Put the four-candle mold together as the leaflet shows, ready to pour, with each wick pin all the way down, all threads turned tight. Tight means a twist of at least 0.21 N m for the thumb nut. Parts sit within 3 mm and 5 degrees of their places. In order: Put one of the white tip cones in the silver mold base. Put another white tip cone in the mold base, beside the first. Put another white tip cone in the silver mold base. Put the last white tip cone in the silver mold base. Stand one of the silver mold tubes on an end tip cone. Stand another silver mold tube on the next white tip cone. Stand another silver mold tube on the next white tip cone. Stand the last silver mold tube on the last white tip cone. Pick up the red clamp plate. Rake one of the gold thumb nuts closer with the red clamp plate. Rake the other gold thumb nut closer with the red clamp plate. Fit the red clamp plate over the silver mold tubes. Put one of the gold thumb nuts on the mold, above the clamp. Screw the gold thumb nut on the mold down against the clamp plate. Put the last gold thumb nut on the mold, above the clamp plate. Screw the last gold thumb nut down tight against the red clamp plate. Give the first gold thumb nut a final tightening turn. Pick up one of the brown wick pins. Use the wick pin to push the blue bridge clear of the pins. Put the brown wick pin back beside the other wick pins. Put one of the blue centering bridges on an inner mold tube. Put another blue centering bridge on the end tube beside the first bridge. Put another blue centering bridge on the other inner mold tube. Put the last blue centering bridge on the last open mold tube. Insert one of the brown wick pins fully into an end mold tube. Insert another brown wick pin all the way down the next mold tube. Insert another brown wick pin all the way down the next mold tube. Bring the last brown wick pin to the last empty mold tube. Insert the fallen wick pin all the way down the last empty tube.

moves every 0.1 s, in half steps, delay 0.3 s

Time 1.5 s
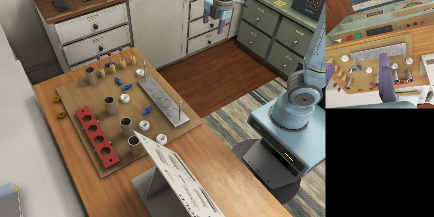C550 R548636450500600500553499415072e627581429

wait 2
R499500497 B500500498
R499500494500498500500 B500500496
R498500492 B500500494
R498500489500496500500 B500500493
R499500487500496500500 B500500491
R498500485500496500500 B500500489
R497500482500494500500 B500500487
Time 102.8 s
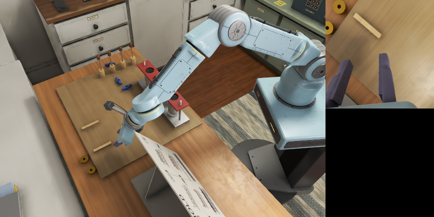C550 R457694378442581503508502600042e546605413

R430526439501468517500
R435524442501472517500
R453526458499478513500
R474530478500488507500
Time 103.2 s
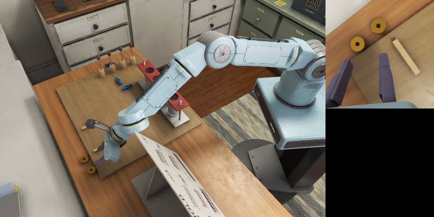C550 R441699364434574487483501599042e538623410

R488522492500494504500
hold
hold
hold
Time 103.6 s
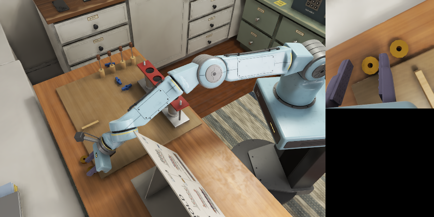C550 R433705357431569479470499595042e535642407

R502510497500496500497
R503516495500492500500
R503520495498492499500
R503520495
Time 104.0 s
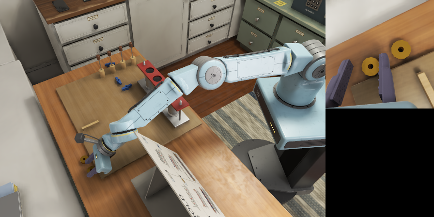C550 R432706356430568478469500595042e535644407

R502512497500500500500
R501504498
hold
R500500500500500500481
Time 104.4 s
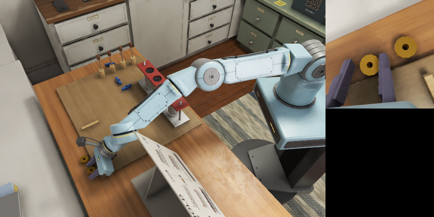C550 R433709355432568474465500594039e534646408

hold
hold
hold
hold
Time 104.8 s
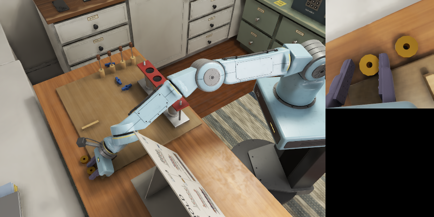C550 R433710355431568475465500594035e534647408

hold
hold
hold
R502486501501504498500
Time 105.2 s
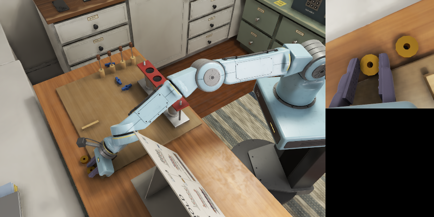C550 R433710355431568475465500594029e534647408

R503470507502510494500
R515462536497526486500
R528468568494544480500
R535470586496552476500e509424527
R540474590495556475500
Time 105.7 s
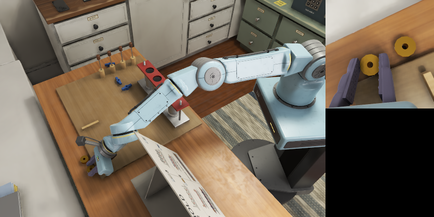C550 R433707356432570477469500595029e535644407

R541474592493556474500
R542474591493556474500
R541476588495554475500
R541476588493554477500
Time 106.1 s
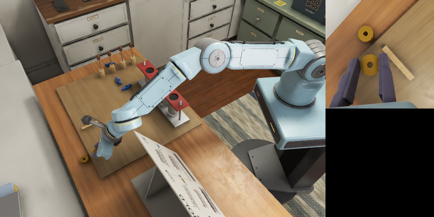C550 R439701370438578495499506600029e536628413

R544474587492556476500
R544472587495556475500
R543472589499558480500
R543472589502558485500
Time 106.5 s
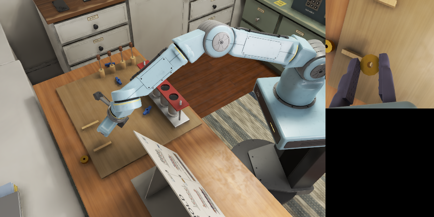C550 R448695389455588513541507591029e538617419

R543472589513556491500
R540470590522556500500
R539470587525554502500
R539470587525554502500
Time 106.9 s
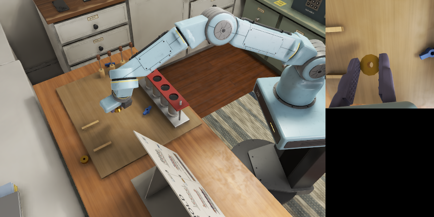C550 R458688411480594527579500561029e540611425

R539470587527552503500
R541470588528554501500
R542470586526554500500e499504509
R542470586525554502500
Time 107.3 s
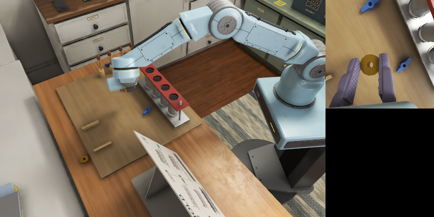C550 R467682431495588548597493523029e543605425

R542468584527554503500
R539472577525552502500
R527492555517536499500
R516510531510518499500
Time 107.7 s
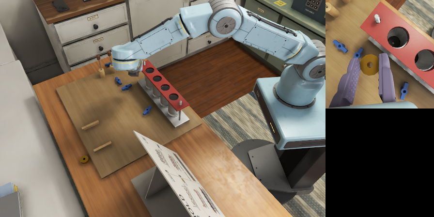C550 R476675450516577562598494482029e544605426

R505512510504506500500
hold
hold
hold
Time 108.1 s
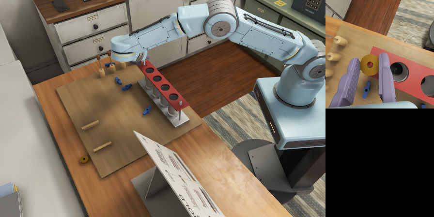C550 R482673462533569565589500455029e542608428

R500506500501500498500
R500510500502502497500
R500508500
R499502502
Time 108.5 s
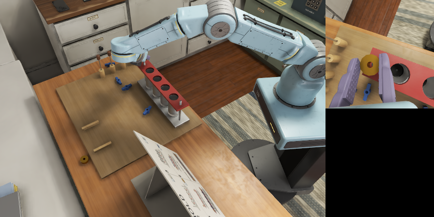C550 R482673462533569565589500455029e542608428

R499502502
R500506500
R501508498
R500506500
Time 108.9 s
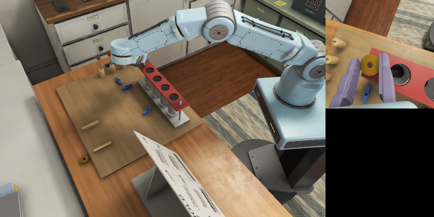C550 R482675463535567565589499454029e541610428

R500504500
hold
hold
hold
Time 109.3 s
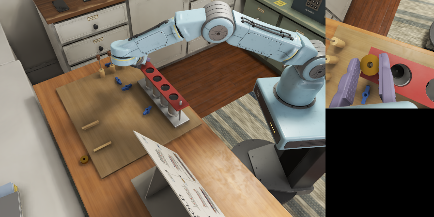C550 R482676462534567565589499454029e540611428

R500504500
R500508500
R500512500
R500512500498500499510
R500506500498500499509
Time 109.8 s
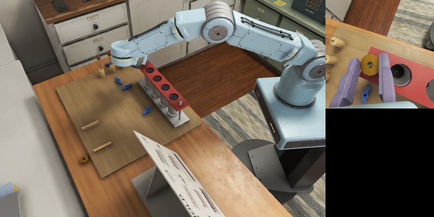C550 R482677462534567565589499454029e540611428

hold
hold
hold
hold
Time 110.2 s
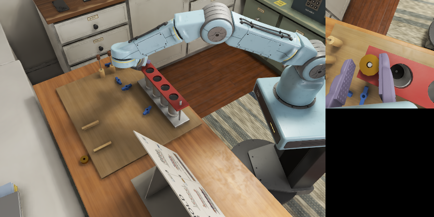C550 R482679462535568565589498454038e540612428

R500496500
R501490498
R502470501500498500500
R502456501496492500500
R498470503485474502500
R494494506472458503500
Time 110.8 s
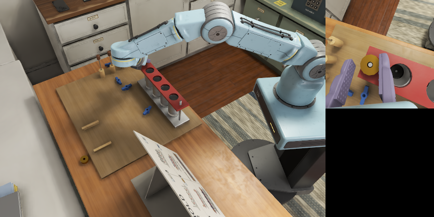C550 R482677462535568565589498454038e540612428

R494504506466452505500
R492506505465450503500
R493506503465448503500
R495506504465450503500e537460571
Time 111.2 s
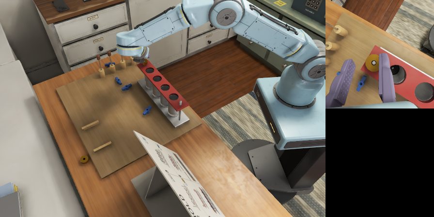C550 R481672463520577560597494476038e545601432

R496506502466448502500
R495506504468448498500
R498506503473448494500
R498506506476446489500
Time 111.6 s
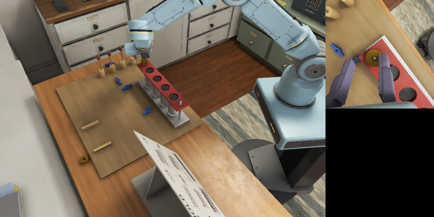C550 R480674464501590544599494510038e553591445

R500504507478444486500
R500506507481444485500
R501506506481444485500
R501504506481446485500
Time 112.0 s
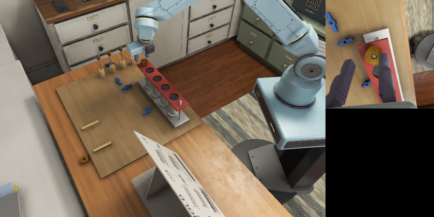C550 R480675465491597522587496550038e558589458

R501506506486458489500
R501508503491472492500
R501506503496486495500
R499502502498496499500
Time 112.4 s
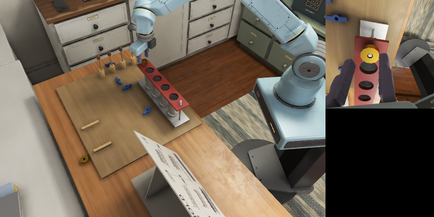C550 R480676466497600503554499584038e558594468

hold
R501500498
hold
R500502500
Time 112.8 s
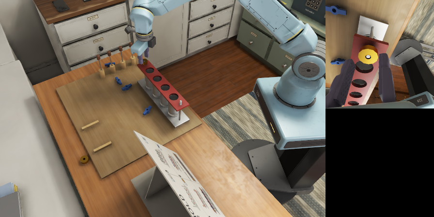C550 R480676467500600500546500589038e557596471

R499508502
R499514502
R499518502
R498516499
R498510499
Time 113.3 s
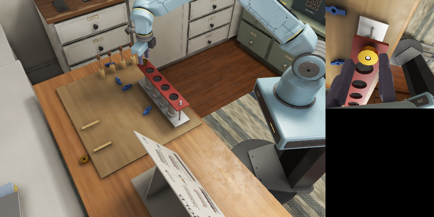C550 R480678467500600500546500589038e557597471

R500502500
hold
hold
R499500497
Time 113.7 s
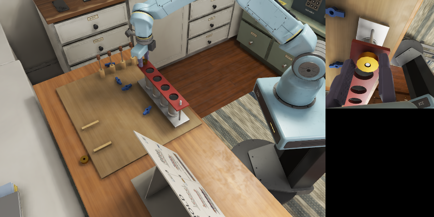C550 R480680467500600500546500589038e556598471

R496500495500500500482
R498500496
hold
hold
hold
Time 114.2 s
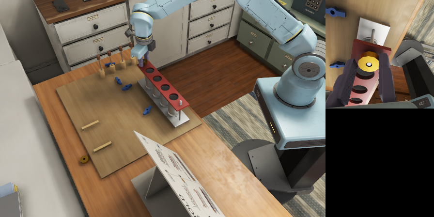C550 R479680466500600500546500589030e556598471

hold
R501500498500504500500
R502500497500524500500
R505500496500546500500
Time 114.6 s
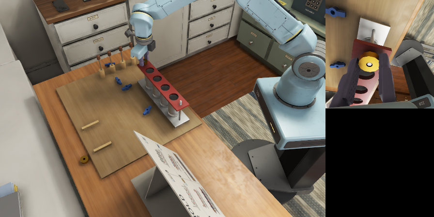C550 R479680466500600500546500589029e556598471

R507500493500572500500
R506500490499592502500
R505500489499600502500
R503500488499602502500
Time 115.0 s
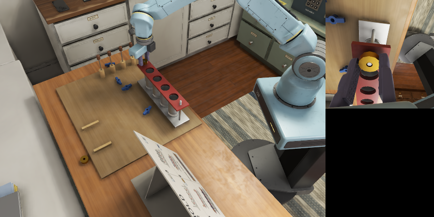C550 R480680466500600500561500579029e556597470

R500500486499604502500
R497500486499604502500e496494476
R494500487499606502500
R491500487499608502500
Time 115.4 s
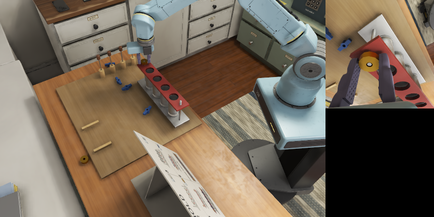C550 R481680464500600500599499517029e556594464

R489500491501608503500
R487500491501610503500
R486500496501610503500
R484500499501608503500
